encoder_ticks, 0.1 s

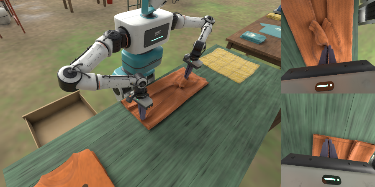R joints 79 71 -102 137 62 -74 -17, 329 -265 833, 15 0 -99, -99 5 -15, 4. L joints 79 67 -97 136 78 -83 -23, 285 243 849, -6 0 -100, -100 7 6, 4. Torso joints 362. Base. Camera 673 -648 1544, -49 51 -71, 69 73 4
2949,2859,883,3607,2757,1202,1857,4,2941,2806,948,3600,2934,1109,1783,4,362,0,0,2048

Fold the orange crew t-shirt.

2945,2857,881,3607,2756,1201,1860,6,2935,2802,944,3595,2928,1111,1784,7,362,0,0,2048
